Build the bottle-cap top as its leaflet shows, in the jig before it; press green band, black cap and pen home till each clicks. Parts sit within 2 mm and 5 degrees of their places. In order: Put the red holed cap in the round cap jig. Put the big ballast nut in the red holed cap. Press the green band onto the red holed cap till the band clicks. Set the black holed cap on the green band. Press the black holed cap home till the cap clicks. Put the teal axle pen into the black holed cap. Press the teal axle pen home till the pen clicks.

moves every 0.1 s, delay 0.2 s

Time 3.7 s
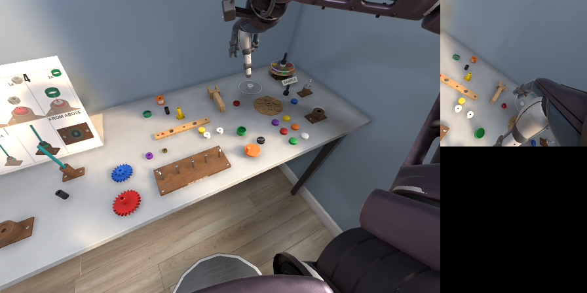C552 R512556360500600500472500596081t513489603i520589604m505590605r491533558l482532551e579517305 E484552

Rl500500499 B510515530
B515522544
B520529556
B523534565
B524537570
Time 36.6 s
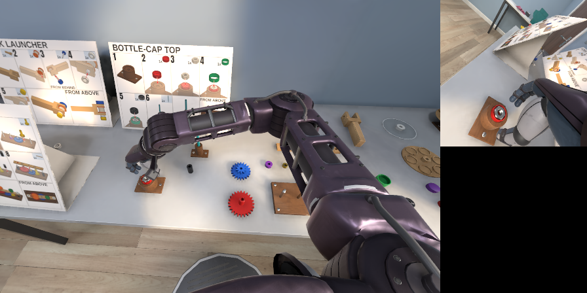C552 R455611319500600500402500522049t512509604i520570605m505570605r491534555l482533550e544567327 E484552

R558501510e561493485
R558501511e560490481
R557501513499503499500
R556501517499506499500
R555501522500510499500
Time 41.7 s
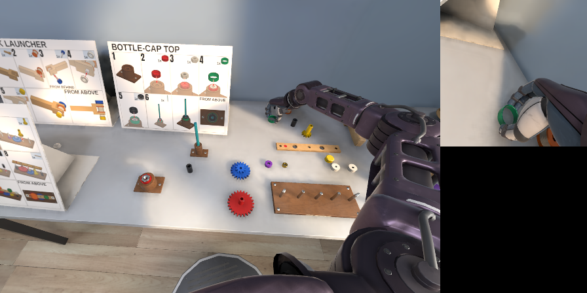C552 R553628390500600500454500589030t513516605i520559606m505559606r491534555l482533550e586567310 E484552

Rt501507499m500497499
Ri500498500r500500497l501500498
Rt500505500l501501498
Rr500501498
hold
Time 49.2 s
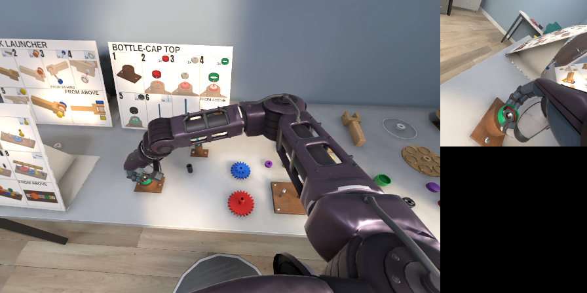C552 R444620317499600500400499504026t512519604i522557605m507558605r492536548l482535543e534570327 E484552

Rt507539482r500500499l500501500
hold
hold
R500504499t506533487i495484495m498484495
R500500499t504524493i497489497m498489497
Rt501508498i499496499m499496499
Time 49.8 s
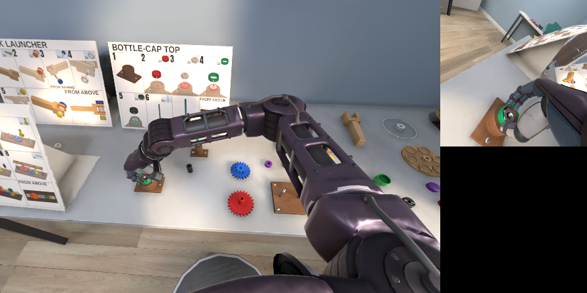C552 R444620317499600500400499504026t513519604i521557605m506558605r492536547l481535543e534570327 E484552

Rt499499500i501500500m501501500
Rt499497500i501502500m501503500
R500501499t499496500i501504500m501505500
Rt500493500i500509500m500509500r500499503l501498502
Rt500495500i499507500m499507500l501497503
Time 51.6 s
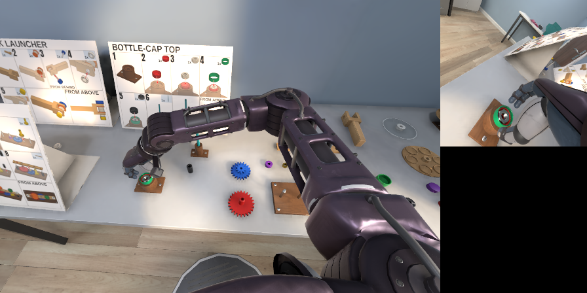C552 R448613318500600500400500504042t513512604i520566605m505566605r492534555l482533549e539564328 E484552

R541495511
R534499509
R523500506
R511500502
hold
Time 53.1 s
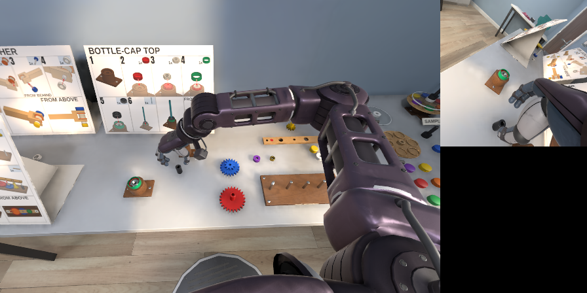C552 R469609323500600500400500504042t513512604i520566605m505566605r492534555l483533550e560562323 E484552

B491512427
B492512431
B493511439
B493509449
B495506462
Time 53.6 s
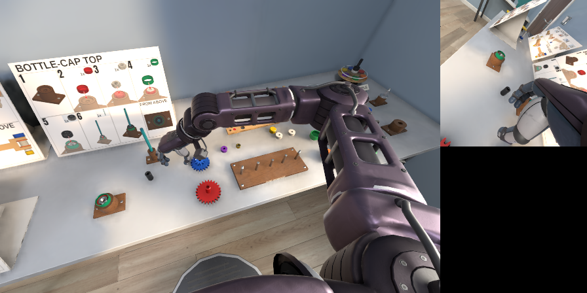C552 R469609324500600500400500504042t513512604i520566605m505566605r492534555l483533550e558562326 E484552

B497503477
hold
hold
hold
hold
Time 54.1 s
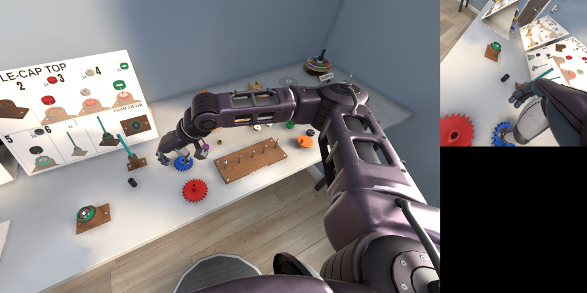C552 R469609324500600500400500504042t513512604i520566605m505566605r492534555l483533550e558562325 E484552

hold
R511500503500501500500t500498500i500502500m500502500
R524500509500502500500
R539500514500505500500
R547500518500509500500
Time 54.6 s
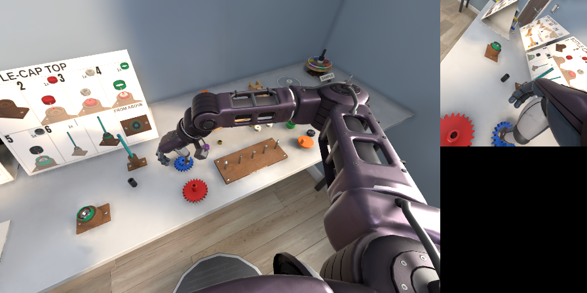C552 R471609325500600500400500505043t512511604i520567605m505567605r492534555l483533550e563562324 E484552

R552501520500512500500
R553501520500513500500
R554501520500514499500
R553501520500514499500e537493471
R553501521500515499500e533492471
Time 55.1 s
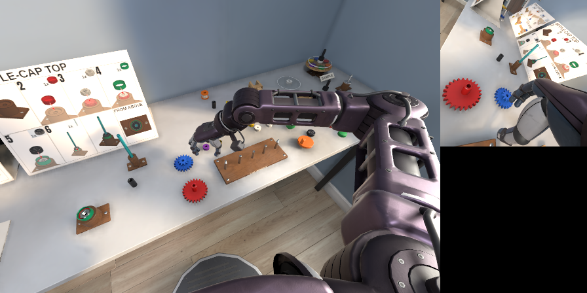C552 R498609335499600500403499525045t512510604i520568605m505568605r492534555l483533550e584561312 E484552

R554500521500516500500
R554501521500516499500
R553501520500516499500
R553501521500516499500
R553500521500515500500
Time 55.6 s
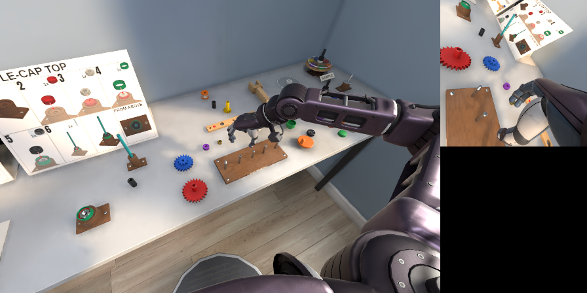C552 R525610346500600500413500549045t512510604i520568605m505568605r492534555l483533550e599558298 E484552

R554500521501515500500
R554501520501515499500
R553501521500514499500
R553501521500514499500
R554501521500513500500
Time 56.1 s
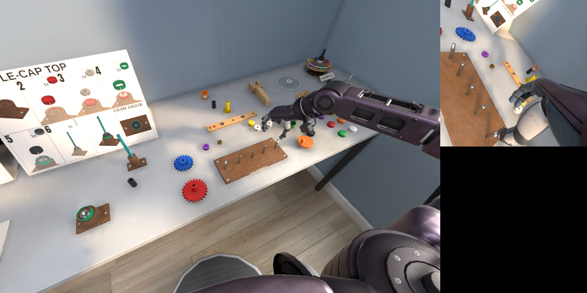C552 R549610356500600500427500568045t512510604i520568605m505568605r492534555l483533550e606557288 E484552

R554501521500512500500
R553502521500508500500
R551505520501504499500
R541512516
R530516512
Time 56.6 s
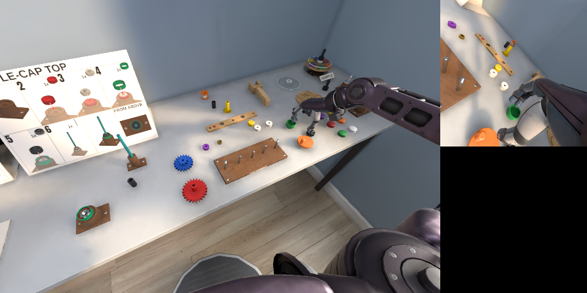C552 R576611367499600500440500580045t512510604i520568605m505568605r492534555l483533550e606557286 E484552

R518517507
R508514503
R501509500
hold
hold
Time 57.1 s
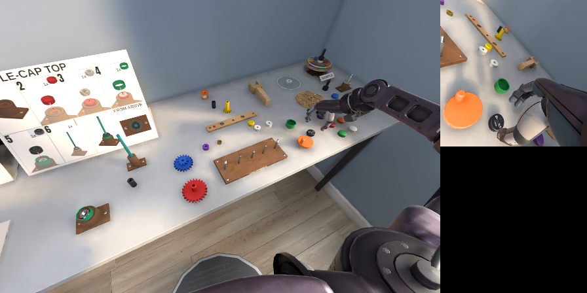C552 R587619371500600500441500580045t512510604i520568605m505568605r492534555l483533550e604559289 E484552

hold
hold
hold
R499498500
hold
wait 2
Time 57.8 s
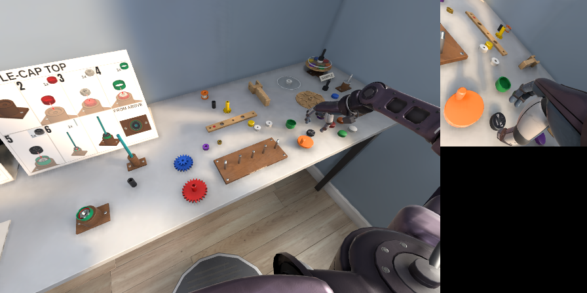C552 R587619371500600500441500581045t512510604i520568605m505568605r492534555l483533550e604559289 E484552

R499508499e499498504
R499516500e497500506
R500520500e496505506
R500518500499500500500
R500513499
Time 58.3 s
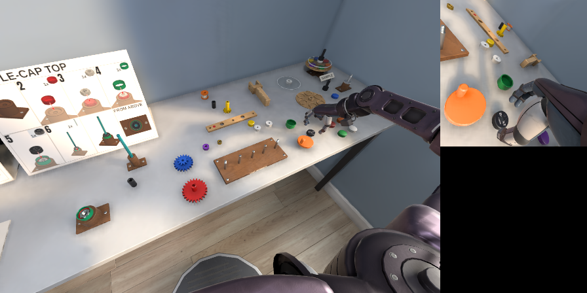C552 R587624371500600500441500580045t512510604i520568605m505568605r492534555l483533550e604559291 E484552

R499508499
R498504499
hold
hold
hold
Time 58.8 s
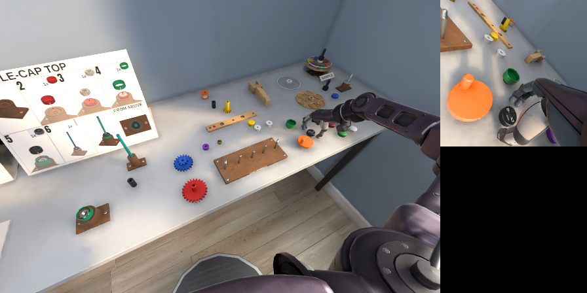C552 R587628371500600500441500580045t512510604i520568605m505568605r492534555l483533550e603561292 E484552

Rt500506500i500495500m500495500
hold
Ri500495500m500495500
Rt500504500i500495500m500495500
Rt500504500i500495500m500495500
Ri500495500m500495500
Rt500504500i500495500m500495500
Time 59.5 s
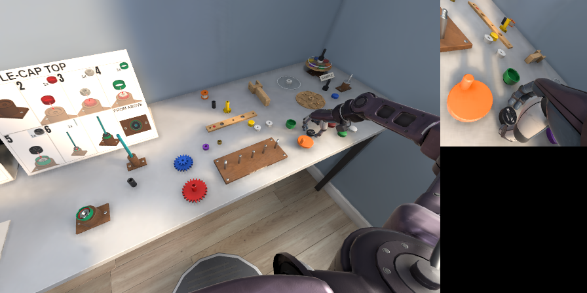C552 R587628371500600500441500580032t513517604i520561605m505561605r492534555l483533550e603561292 E484552

Rt500504500i500495500m500495500
Rt500499500i500494500m500499500
Rt500504499i499498499m500498499
Rt501507499r500500498l500500498
Ri499499499m500497499
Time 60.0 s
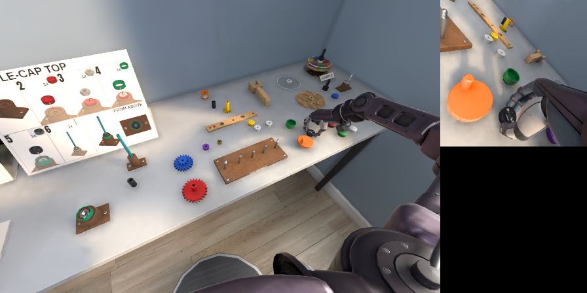C552 R587628371500600500441500580026t512517605i520555606m505557605r492534555l483533550e603561292 E484552

Rr500500497l500500498
Ri500497500l500500498
Rt500506499r500500498
hold
hold
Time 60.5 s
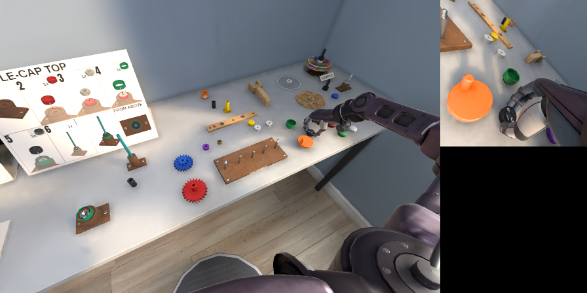C552 R587628371500600500441500580025t513519605i520557606m506557605r492534552l482533547e603561292 E484552

R498487499
R494474497
R482464491500499500500
R468464485500498500500
R456471480500494500500
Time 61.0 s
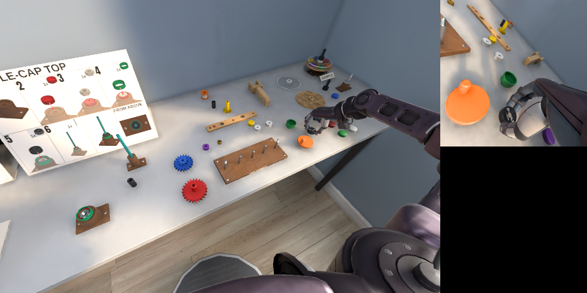C552 R584620370500600500440500580025t513519605i520557606m506557605r492534552l482533547e605558289 E484552

R449480477500491500500i500496499r499501499l500501499
R446487475500489500500
R445489475500488500500
R445491475500487501500i499497499
R445491475499487501500
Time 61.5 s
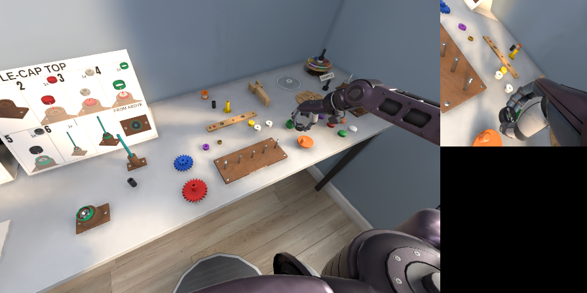C552 R561610359501600500429500571025t513519605i521556606m506557605r491534551l482534546e607556285 E484552

R445491475499486500500
R444491475500486500500
R444491475500485500500e490497520
R445491475500485501500e486498522
R445490475499484501500
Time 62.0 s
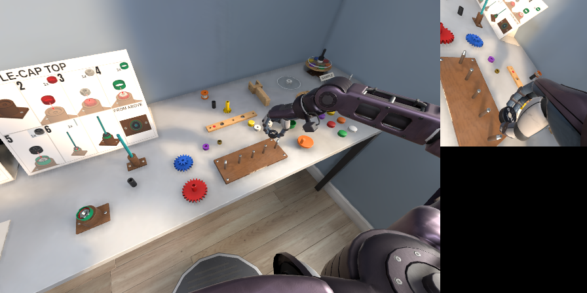C552 R534606347501600500415500553025t513519605i520556605m506557605r491534551l482534546e603556292 E484552

R445492475499484500500
R444493475500484500500
R444495475500485500500
R445496474500485501500e466500532
R444497474500485501500
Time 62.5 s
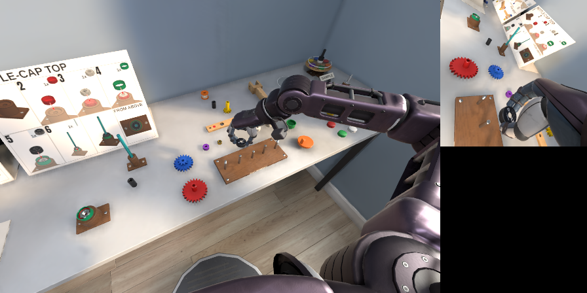C552 R510603336500600500405500531025t513519605i520556605m506557605r491534551l482534546e592557306 E484552

R444498474500485500500
R445500475500485500500
R445502475500485500500
R445503474500486501500
R445503475500487501500e447501519
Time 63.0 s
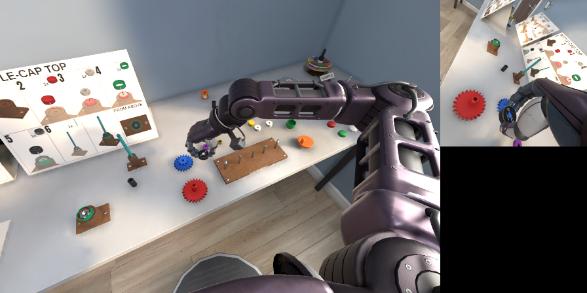C552 R480602322501600500400501503025t513519605i520556605m506557605r491534551l482534546e569558322 E484552

R446504475500487501500
R445504474500487500500
R445504474500488500500
R445504475500490501500
R445504475500491501500
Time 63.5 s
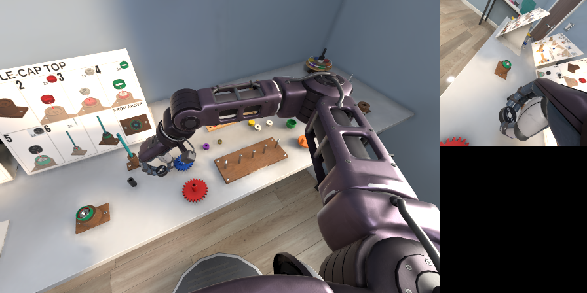C552 R456603311501600500402501482025t513519605i520556605m506557605r491534551l482534546e541559328 E484552

R446504475500494501500
R446504474e443500488
R446505474
R448506476
R455510480
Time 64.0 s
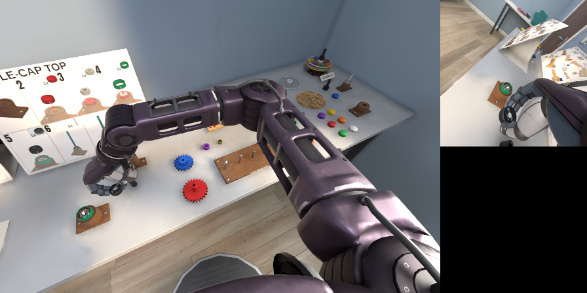C552 R427606297500600499404500471025t513519605i520556605m506557605r491534551l482534546e512561324 E484552

R466512485
R479514491
R491513496
R498508499
hold
